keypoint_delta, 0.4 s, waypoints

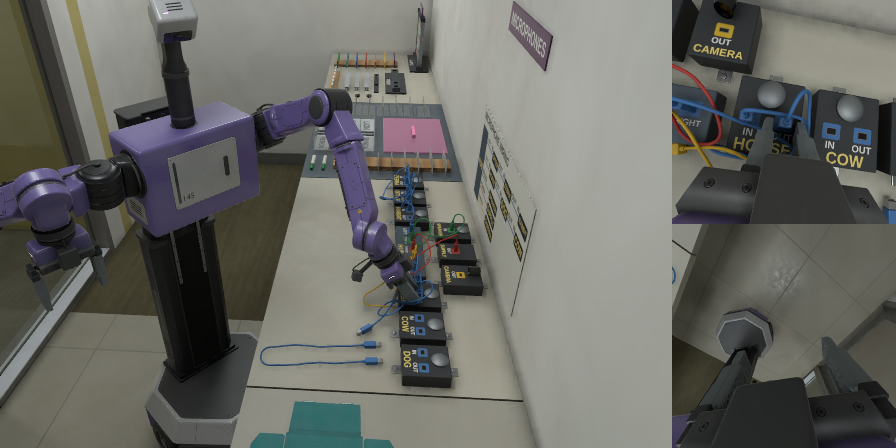R -500 661 793, 0 100 0, -72 0 -69, 94. L 195 892 1059, 55 83 -1, -7 3 -100, 28. Base. Camera 951, 0 54 84, 100 0 0

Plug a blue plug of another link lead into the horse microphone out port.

R500500500 L495494501500499494501499503 B500500500
